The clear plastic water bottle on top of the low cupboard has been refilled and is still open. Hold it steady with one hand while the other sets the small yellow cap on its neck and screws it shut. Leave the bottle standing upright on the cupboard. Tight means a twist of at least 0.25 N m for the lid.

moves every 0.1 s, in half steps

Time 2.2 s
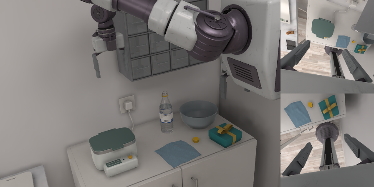C525 R580634511500600500591500541104e609548558 L463603517500600500591500541104e463514459

R504498498500500500460 L504498498500500500480
R501504498500502500460 L504500498500502500500
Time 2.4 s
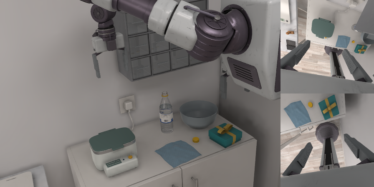C525 R581633511500600500591500541099e609548558 L463603517500600500591500541102e463514459

R497514497500506500460e499508502 L506504499500506500500
R492532494500512500460e487510497 L508514499500512500500
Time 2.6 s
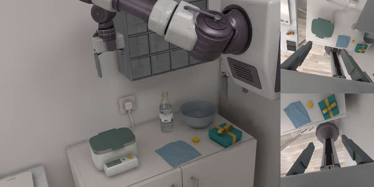C525 R580636511500600500592500539082e609549558 L463604518500600500592500539087e463514459

R485550493502518501460e475506495 L510524500500518500500
R478572492502526501466e465516489 L513536500500526500500e500508510
